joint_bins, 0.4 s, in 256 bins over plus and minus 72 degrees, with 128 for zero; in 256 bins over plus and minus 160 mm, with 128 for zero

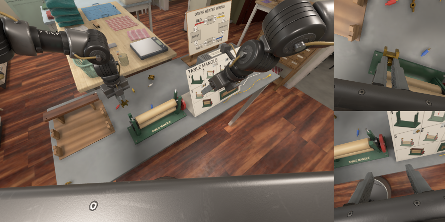R joints 111 42 -102 133 -69 -8 -30, 484 -203 308, 37 21 -91, 50 -87 0, 64. L joints 104 23 -122 97 -63 9 18, 543 209 178, 0 0 -100, 59 -81 0, 10. Torso joints 874. Base. Camera 121 -3 692, 56 -3 -83, -5 -100 0

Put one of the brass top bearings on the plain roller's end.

128 128 128 128 128 128 128 148 138 127 140 157 121 130 149 0 128 128 128 128
